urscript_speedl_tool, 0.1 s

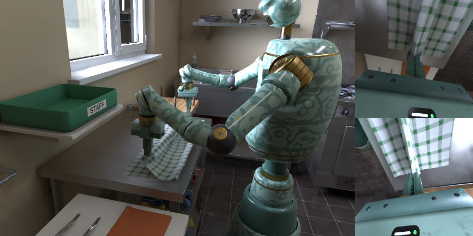R 79 453 1437, 8 100 -3, -97 9 24, 3. L -97 444 846, -2 100 1, 97 2 -26, 2. Base. Camera 1413, 1 34 94, 100 -3 0

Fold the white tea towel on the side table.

speedl(in_tool([-0.003, 0.075, 0.070, 0.20, 0.04, 0.00]), a=5) # right
rq_move(241) # right
speedl(in_tool([0.000, -0.073, 0.091, -0.13, 0.01, -0.04]), a=5) # left
rq_move(255) # left
set_base([0.000, 0.000, 0.00])
